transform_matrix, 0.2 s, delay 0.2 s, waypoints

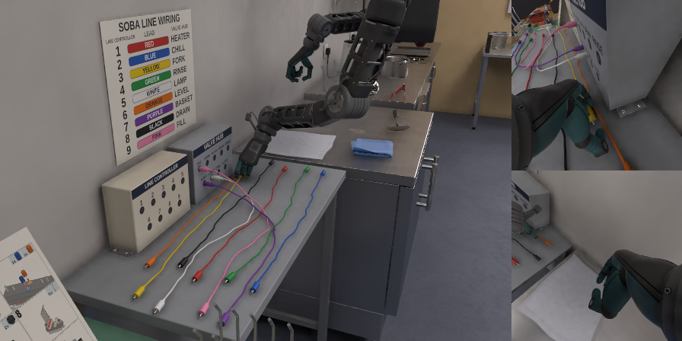R 335 -258 264, -21 1 -98, 98 0 -21, 4, tips 17 33 106, 18 61 108, 6 43 74, -10 40 66. L 492 79 5, 34 -23 -91, -17 -97 18, 32, tips 16 -14 108, 16 -79 108, 6 -44 74, -10 -40 66. Base. Camera 83 1600 672, 21 -90 -39, -97 -23 0
right matrix: 0.000 0.978 -0.209 0.335 1.000 0.002 0.007 -0.258 0.008 -0.209 -0.978 0.264; gripper: 0.004; thumb: 0.017 0.033 0.106; index: 0.018 0.061 0.108; middle: 0.006 0.043 0.074; ring: -0.010 0.040 0.066
left matrix: 0.925 -0.165 0.342 0.492 -0.090 -0.970 -0.226 0.079 0.369 0.178 -0.912 0.005; gripper: 0.032; thumb: 0.016 -0.014 0.108; index: 0.016 -0.079 0.108; middle: 0.006 -0.044 0.074; ring: -0.010 -0.040 0.066
base: 0.000 0.000 0.000

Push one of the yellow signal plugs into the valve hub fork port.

right matrix: -0.002 0.979 -0.206 0.336 1.000 0.003 0.008 -0.258 0.009 -0.206 -0.979 0.265; gripper: 0.005; thumb: 0.017 0.032 0.107; index: 0.017 0.061 0.108; middle: 0.006 0.044 0.074
left matrix: 0.927 -0.164 0.338 0.458 -0.091 -0.971 -0.222 0.085 0.365 0.175 -0.915 0.003; thumb: 0.016 -0.015 0.108; index: 0.015 -0.080 0.110; ring: -0.010 -0.040 0.065
base: 0.000 0.000 -0.001
